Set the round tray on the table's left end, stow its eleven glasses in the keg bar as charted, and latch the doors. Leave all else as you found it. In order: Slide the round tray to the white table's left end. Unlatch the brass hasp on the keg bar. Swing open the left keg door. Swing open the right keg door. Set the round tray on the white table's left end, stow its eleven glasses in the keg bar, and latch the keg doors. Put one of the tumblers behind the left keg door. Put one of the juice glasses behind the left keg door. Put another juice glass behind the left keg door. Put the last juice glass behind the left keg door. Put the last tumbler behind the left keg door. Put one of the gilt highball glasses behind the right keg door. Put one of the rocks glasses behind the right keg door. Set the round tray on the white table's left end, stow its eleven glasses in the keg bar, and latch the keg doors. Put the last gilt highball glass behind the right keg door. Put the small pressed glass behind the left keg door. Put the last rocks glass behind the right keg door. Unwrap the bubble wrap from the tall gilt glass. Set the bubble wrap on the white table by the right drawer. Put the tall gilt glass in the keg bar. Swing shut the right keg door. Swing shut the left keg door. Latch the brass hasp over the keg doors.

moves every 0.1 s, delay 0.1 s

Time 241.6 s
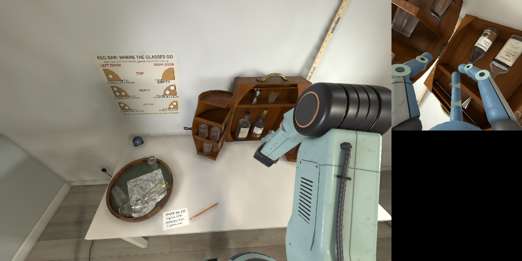C543 R617632384563526573424506564039t500440646i510507649m490504648e567539306 E497543

R553494514519515494500
R546495509518514494500
R528498505511509496500
R508500503504503499500
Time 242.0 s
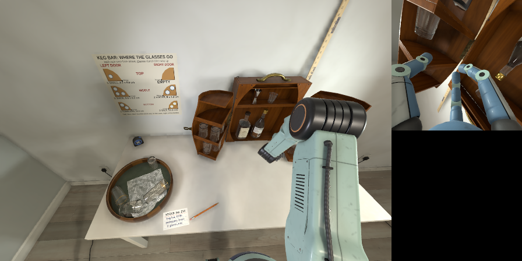C543 R638629388579503562438493579039t500440646i510507649m490504648e574550313 E497543

hold
hold
hold
hold
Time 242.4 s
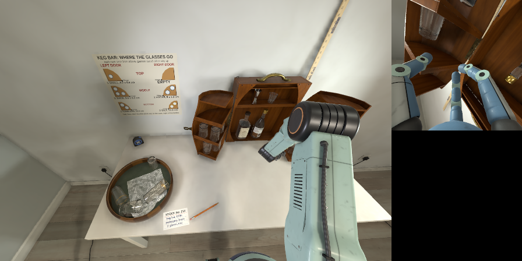C543 R639629389579501561439492579039t500440646i510507649m490504648e574551314 E497543

R499501501
hold
hold
R501500502
R506498507499500499500
